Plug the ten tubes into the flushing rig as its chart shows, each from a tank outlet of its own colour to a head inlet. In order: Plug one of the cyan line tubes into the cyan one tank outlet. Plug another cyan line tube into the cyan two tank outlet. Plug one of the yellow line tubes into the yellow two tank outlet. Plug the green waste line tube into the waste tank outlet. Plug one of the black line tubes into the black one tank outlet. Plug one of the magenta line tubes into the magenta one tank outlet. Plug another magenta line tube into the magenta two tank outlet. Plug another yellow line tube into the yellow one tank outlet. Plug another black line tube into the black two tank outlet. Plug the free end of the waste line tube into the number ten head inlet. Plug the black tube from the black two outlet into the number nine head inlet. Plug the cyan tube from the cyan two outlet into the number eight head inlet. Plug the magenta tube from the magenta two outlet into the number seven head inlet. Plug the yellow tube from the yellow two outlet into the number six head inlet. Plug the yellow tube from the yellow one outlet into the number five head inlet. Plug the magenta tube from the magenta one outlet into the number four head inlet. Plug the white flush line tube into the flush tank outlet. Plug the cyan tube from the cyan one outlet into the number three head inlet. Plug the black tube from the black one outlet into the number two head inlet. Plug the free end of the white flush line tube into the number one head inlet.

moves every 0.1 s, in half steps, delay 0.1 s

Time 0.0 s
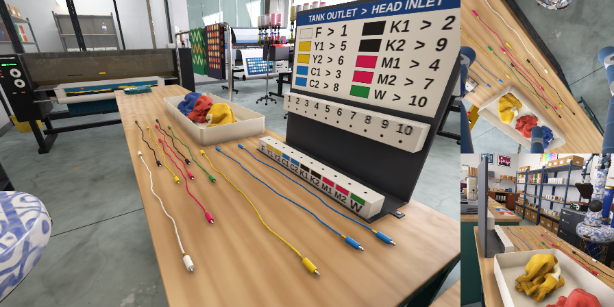C526 R417465381500600500422500563142t500418647i571541647m429541647e384440317

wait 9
R501504503500502500500
R508524514500512500500t500506500i495497500m505497500
R516550529503524499500t500512500i490494500m510494500
R525578546504536497500t500511500i490494500m510494500
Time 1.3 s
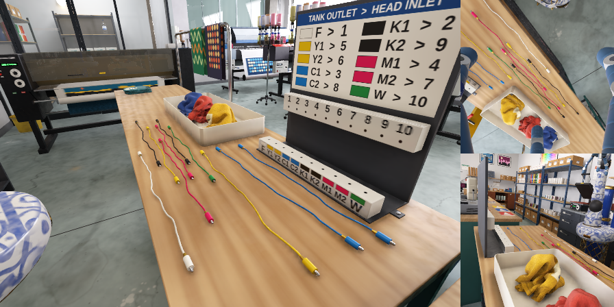C526 R418468383500600500426500567140t500422647i567539647m433539647e384440317

R531596556504546497500t500509499i491495499m509495499
R535604560505550498500t500506500i491495500m509495500
R535606560505552498500t500505500i490495500m510495500
R534606562505552498500t500506500i490494500m510494500
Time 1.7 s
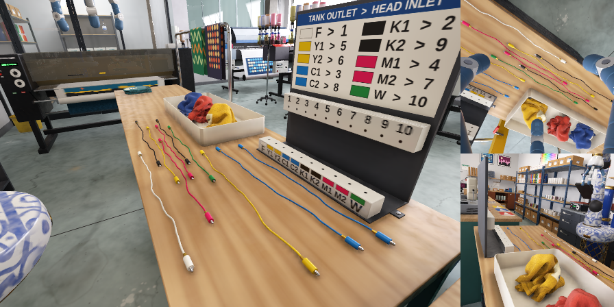C526 R425489395501600502452499588112t500434647i555532647m445532647e386441322

R534606562505552498500t500507500i490494500m510494500
R534606562508552498500t500508500i490494500m510494500
R534606562508550498500t500508500i490494498m510494498
R533606561507550499500t500508500i490494494m510494494
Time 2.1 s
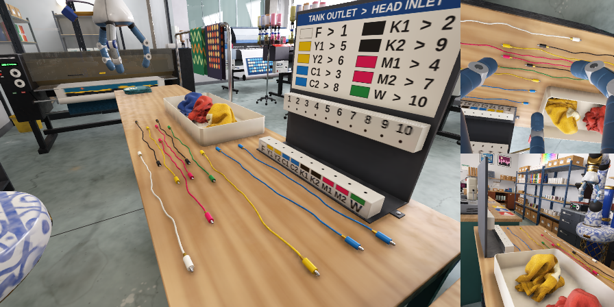C526 R432512408503600504489497599087t500443647i542524647m458524647e391444332

R534606562507550499500t500508500i490494490m510494490
R534606562510550499500t500508500i489494488m511494488
R534606562510550499500t500511495i490494492m510494492
R535604560509550500500t500512491i491495496m509495496
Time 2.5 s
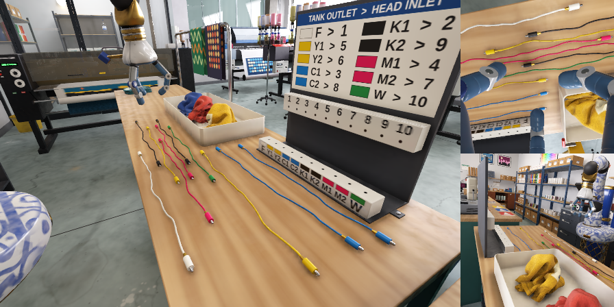C526 R440535421505600506525492596058t500454647i528516635m472516635e397451346

R531598556509546500500t500511488i492495499m508495499
R526576544507536499500t500512490i495497499m505497499
R517552532505524498500t500509495i495497500m505497500
R509526516504514500500t500507498
